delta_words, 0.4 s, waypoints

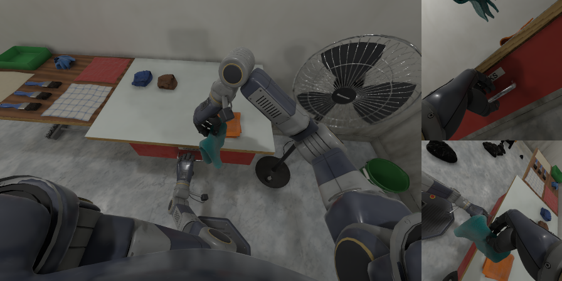R 5 431 310, 28 96 -2, -96 28 8, 4, tips 16 40 123, 21 60 126, 3 58 126, -13 53 121, -28 54 109. L -95 726 345, 7 67 74, -6 74 -67, 26, tips 15 -27 124, 21 -68 125, 4 -69 125, -12 -69 122, -28 -71 110. Base. Head 5 57. Camera 1433, 0 84 54, 100 0 0

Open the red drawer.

R right 0 close 4t502521491i499484494m501492497r500500500l500500500 L right 1 down 13 away 15 close 5t500497500i500503500m500502500r500502500l500502500
